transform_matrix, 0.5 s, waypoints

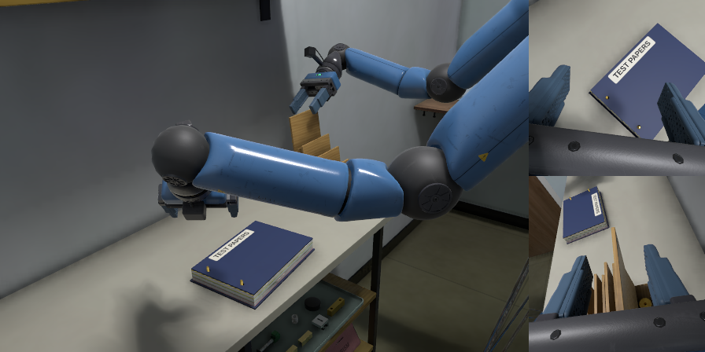R 652 -212 1017, 21 87 -45, 94 -30 -14, 56. L 659 305 975, 31 -62 -72, -91 -40 -5, 94. Base. Camera 267 881 1336, 39 -83 -41, -91 -40 -5
right matrix: 0.259 0.944 0.205 0.652 0.396 -0.298 0.869 -0.212 0.881 -0.144 -0.451 1.017; gripper: 0.056
left matrix: 0.261 -0.913 0.312 0.659 -0.671 -0.404 -0.621 0.305 0.694 -0.047 -0.719 0.975; gripper: 0.094
base: 0.000 0.000 0.000

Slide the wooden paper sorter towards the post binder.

right matrix: 0.267 0.938 0.221 0.635 0.390 -0.315 0.865 -0.257 0.881 -0.144 -0.450 1.018
left matrix: 0.250 -0.920 0.301 0.651 -0.676 -0.388 -0.627 0.260 0.694 -0.047 -0.719 0.975
base: 0.011 0.032 0.016
